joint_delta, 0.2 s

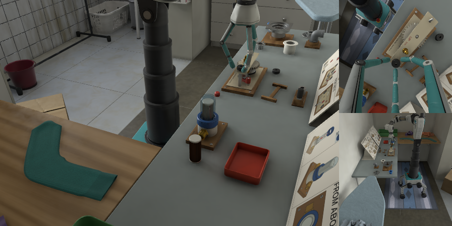R joints 76 54 -92 119 -104 83 -117, 379 -169 911, 0 -1 -100, 100 5 0, 36, tips 0 -24 199, 21 12 200, -21 12 199. Torso joints 434. Base. Camera 543 -1125 1377, -34 76 -56, 92 38 -5

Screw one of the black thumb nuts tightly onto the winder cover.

R500501499501499499488501t500501500i500500500m500500500
